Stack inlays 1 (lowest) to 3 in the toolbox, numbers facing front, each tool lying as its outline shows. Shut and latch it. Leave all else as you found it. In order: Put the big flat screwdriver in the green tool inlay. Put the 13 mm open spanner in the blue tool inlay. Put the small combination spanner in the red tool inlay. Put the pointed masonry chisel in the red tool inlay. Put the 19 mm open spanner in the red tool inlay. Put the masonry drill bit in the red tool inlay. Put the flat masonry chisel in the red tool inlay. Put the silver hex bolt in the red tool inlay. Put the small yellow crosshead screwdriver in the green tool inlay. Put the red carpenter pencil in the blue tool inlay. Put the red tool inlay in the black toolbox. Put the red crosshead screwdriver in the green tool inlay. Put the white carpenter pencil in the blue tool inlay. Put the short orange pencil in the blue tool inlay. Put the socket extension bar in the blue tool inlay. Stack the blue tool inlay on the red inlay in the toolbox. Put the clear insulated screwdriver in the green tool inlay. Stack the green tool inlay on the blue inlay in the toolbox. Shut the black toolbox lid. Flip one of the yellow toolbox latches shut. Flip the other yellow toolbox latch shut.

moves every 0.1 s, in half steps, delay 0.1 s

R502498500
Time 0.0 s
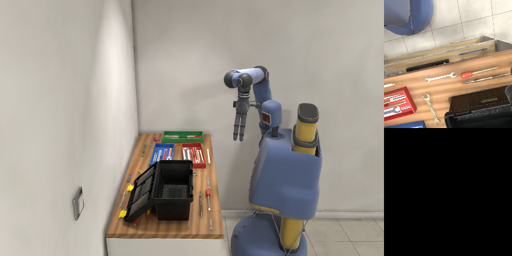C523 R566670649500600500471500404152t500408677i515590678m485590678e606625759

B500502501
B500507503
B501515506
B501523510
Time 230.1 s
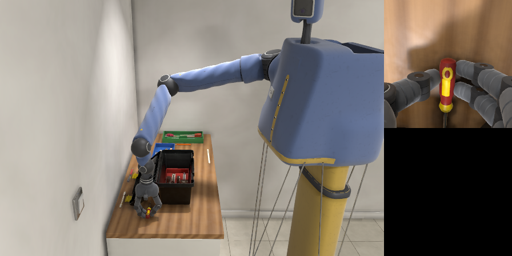C523 R449758588500600500400500501015t500480676i515518678m485518677e471622680

R500496449e492504454
R501496445500500500500t500524489e492504452
R503496448
R502494452
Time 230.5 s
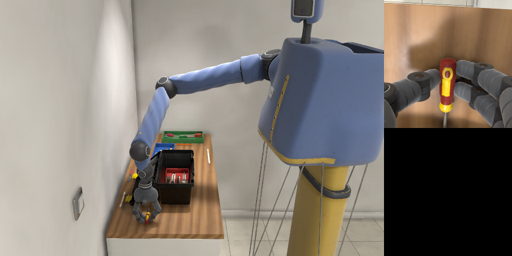C523 R449758577500600500400500501015t500480676i515518678m485518677e470622670

R501488468
R503480484
R503466496
R502454498
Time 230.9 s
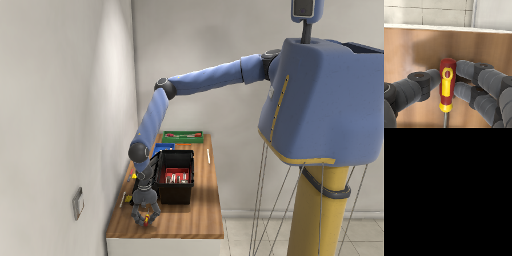C523 R449754573500600500400500501015t500480676i515518678m485518677e469621667

R502452498
R502456498e494474501
R502472498
hold
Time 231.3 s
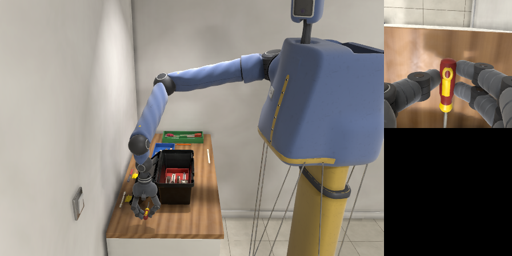C523 R449746573500600500400500501015t500480676i515518678m485518677e468615669

hold
hold
R488482486
R474462475
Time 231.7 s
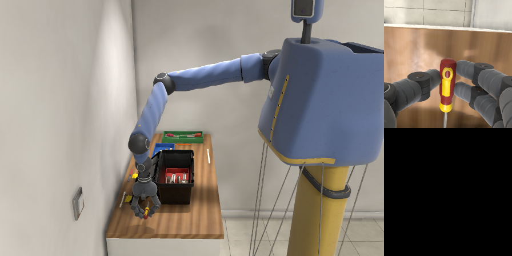C523 R448745572500600500400500501015t500480676i515518678m485518677e468615668

R461436479
R455418492e490450490
R453408504500498500500e491440505
R455406517500496500500e494444513
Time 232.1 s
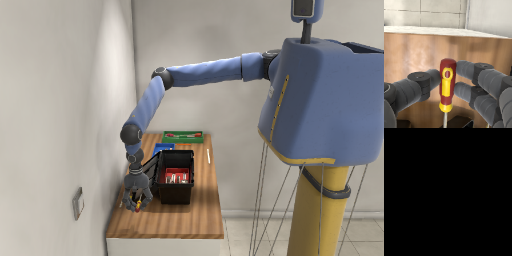C523 R438728569500600500400500501015t500480676i515518678m485518677e466604667

R468420545502492500500e501452541
R484438572502486500500e506458562
R502466594500482500500e514470586
R513486602500482500500
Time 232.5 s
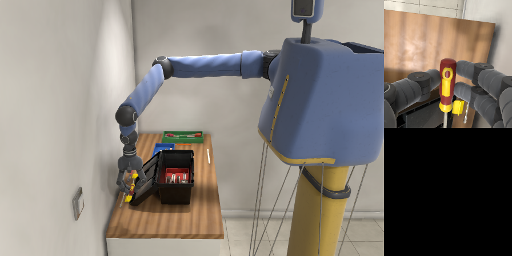C523 R433715581499600500400499493015t500480676i515518678m485518677e466596675

R519496605500480498500
R519496603500480498500
R521496603502482498500e533488591
R521496605502482500500e534484585
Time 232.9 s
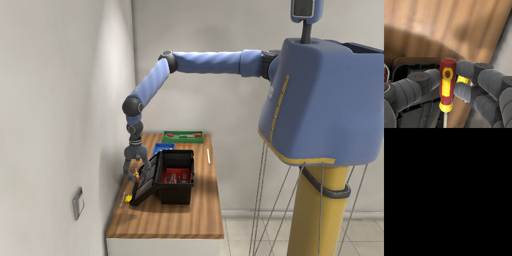C523 R437715608500600500403500476015t500480676i515518678m485518677e474592703

R521498603502480500500e541488590
R521498603500480498500e543494584
R521498605500482498500e548494587
R519496605500482500500e549492581
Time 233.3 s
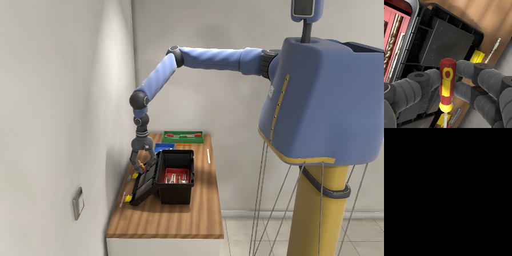C523 R441715632500600499408500462015t500480676i515518678m485518677e484589723

R521496605502480498500e552494578
R519494603502480498500e556492574
R523500603502482500500e558498575
R521494603500482500500e563494574
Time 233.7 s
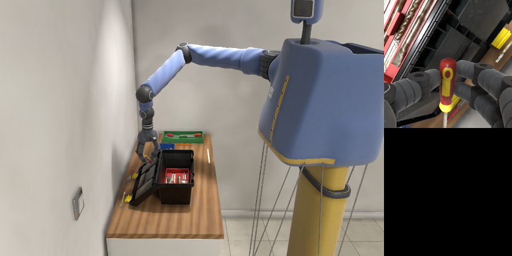C523 R445714656500600500415500448015t500480676i515518678m485518677e497587741

R527498604500480498500e565496570
R527498604502480500500e570496569
R532498601502482500500e570500565
R534496599502482500500e573500561
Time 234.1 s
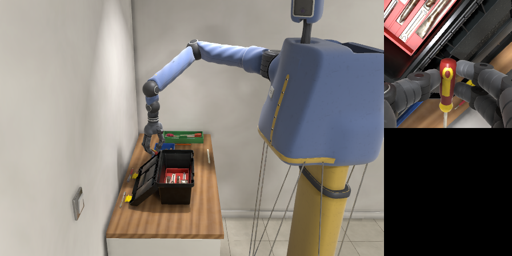C523 R451715680500600500423500436015t500480676i515518678m485518677e513586757

R534494601502482500500e575496559
R538498600500482498500e577500558
R542496598500482500500e584502555
R544496597502482500500
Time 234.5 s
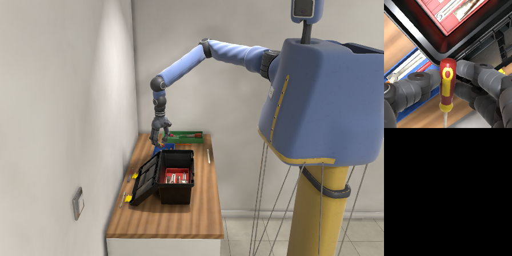C523 R459715703500600499433500425015t500480676i515518678m485518677e531585770

R547496595502482500500
R547498595502482500500
R549496594502482500500
R553496594502482500500
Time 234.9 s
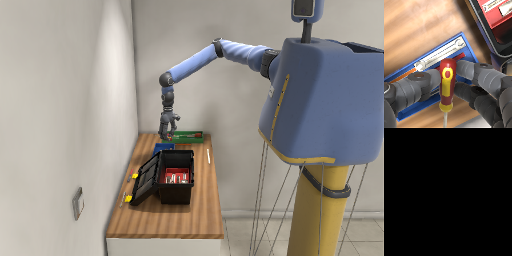C523 R468715722500600500443500418015t500480676i515518678m485518677e546586778

R553496594502482500500
R553498592502482500500
R551498592502482498500
R551496594500482498500
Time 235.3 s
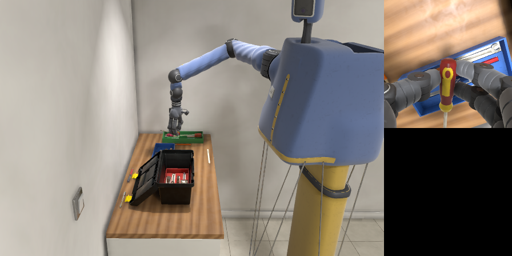C523 R481715746500600500458500409015t500480676i515518678m485518677e572588787

R551496592500484500500
R553496592502484500500e580510509
R553496594502482500500e576512509
R553496592502482500500e572512506
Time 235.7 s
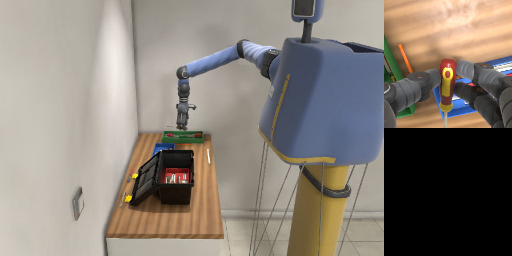C523 R491715764500600500468500405015t500480676i515518678m485518677e586590789

R553498594502482500500
R551496592502482500500
R551496592502484498500
R551502592500484498500
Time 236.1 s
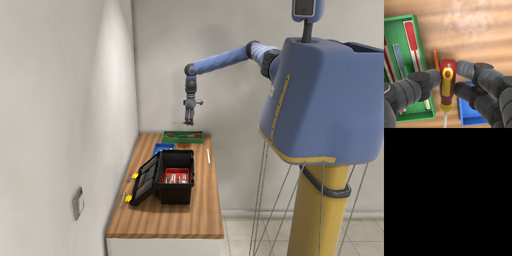C523 R504715788501600500484500401015t500480676i515518678m485518677e605591790

R548516589495482491500e506502499
R545532581492484485500e461500502
R527548553488490476500
R510558526487496471500
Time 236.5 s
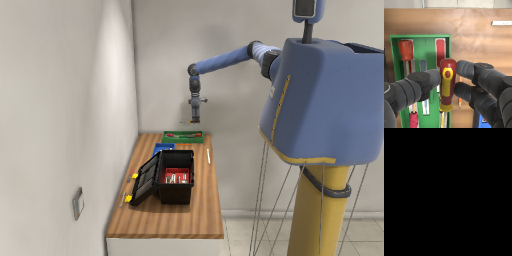C523 R513722805512599492495493400015t500480676i515518678m485518677e598591790

R499558508487498471500
R498552502488498474500
R498542498490500476500
R502532498493500483500
